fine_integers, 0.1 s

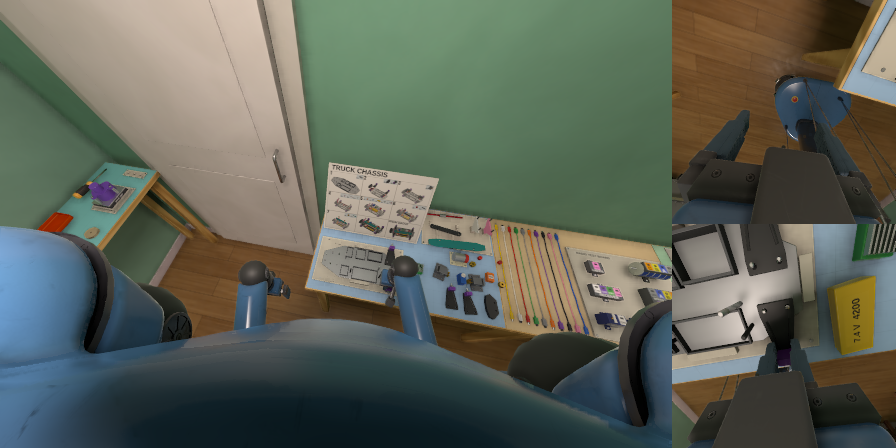R 334 -172 859, 0 0 -100, -9 -100 0, 21. L 255 250 904, 0 0 -100, 0 -100 0, 94. Base. Camera 97 7 1727, 49 5 -87, 11 -99 0
33392,-17208,85888,31357,-1434,3,2061,25547,24993,90359,-31415,0,-14,9400,0,0,0

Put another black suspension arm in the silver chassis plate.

33397,-17208,85464,31356,-1434,18,0,25519,24980,90371,-31415,-1,-20,9400,-7,-8,-2
